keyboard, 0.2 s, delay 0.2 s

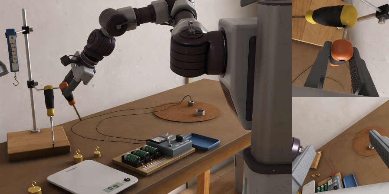R 367 117 1471, -68 34 64, 73 35 59, 104. L -289 378 1396, -63 75 20, -29 -47 84, 32. Camera 573, -1 28 96, 100 2 0

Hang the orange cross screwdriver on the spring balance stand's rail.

L> a2 r1 w1 i6 q2 j3 x32
